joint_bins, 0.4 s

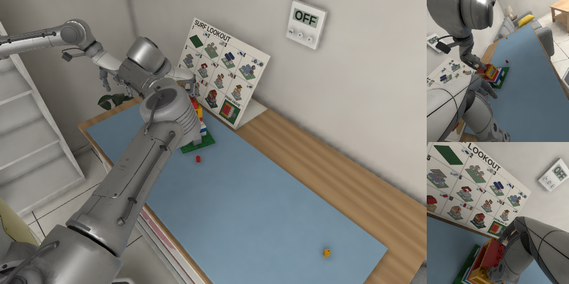R joints 100 4 -90 62 68 -88 106, 720 163 950, -1 -4 -100, 90 -44 1, 37, tips 13 14 134, 15 88 135, 7 47 74, -11 43 66. L joints 47 82 -39 107 111 -63 -35, 593 377 945, 0 0 -100, -41 91 0, 52, tips 11 -4 134, 16 -97 135, 7 -47 80, -11 -43 71. Torso joints 655. Base. Camera 182 -453 1585, 51 46 -73, 66 -75 0

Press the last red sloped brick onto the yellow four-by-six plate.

128 125 126 124 127 127 125 54 128 128 128 128 128 128 128 128 125 128 129 125 128 128 128 128 128 128 128 127 128 128 128 128 128 128 128 128 128 128 128 128 128 128 128 128
